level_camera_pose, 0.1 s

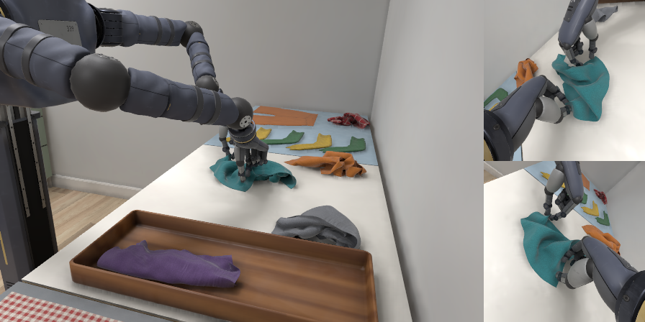R 23 368 903, 1 100 2, 38 -2 92, 12, tips 15 28 124, 15 66 126, 6 43 74, -10 40 66, -21 39 60. L -21 358 1037, -3 100 -8, -90 1 44, 0, tips 16 -40 123, 17 -55 124, 7 -45 63, -10 -43 56, -22 -42 51. Base. Camera 401, 1 34 94, 100 -4 0
R506592476501600502538498592012t500500500i500500500m500500500r500500500l500500500 L495589509497600492410501544000t500500500i500500500m500500500r500500500l500500500 B500500500

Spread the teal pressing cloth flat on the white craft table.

R506594476501600502538498592030t501488500i500512500 Lt501488496i502513495
